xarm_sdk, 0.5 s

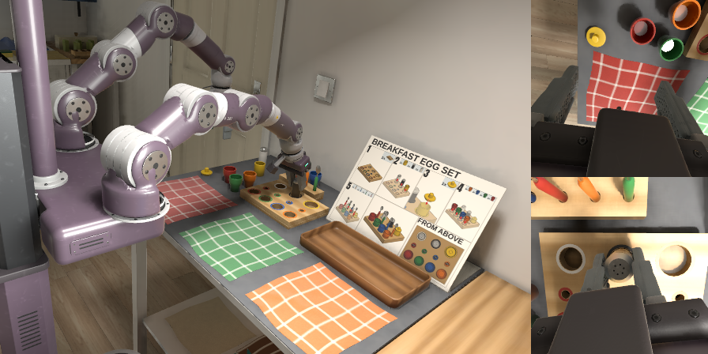R 693 -47 871, 40 7 -91, 18 -98 0, 31. L 550 221 987, 0 0 -100, 0 -100 0, 94. Base. Camera -278 -916 1474, 63 66 -42, 76 -64 11
right.set_servo_cartesian([692.6, -46.8, 870.9, 180.0, -24.2, 10.3])
right.set_gripper_position(282)
left.set_servo_cartesian([549.7, 221.0, 987.4, 180.0, 0.0, 0.0])
left.set_gripper_position(850)
base.move(0.0, 0.0, 0.0)

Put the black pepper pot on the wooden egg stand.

right.set_servo_cartesian([692.0, -46.7, 858.2, 180.0, -24.3, 10.3])
right.set_gripper_position(0)
left.set_servo_cartesian([549.4, 221.1, 987.6, 180.0, 0.0, 0.0])
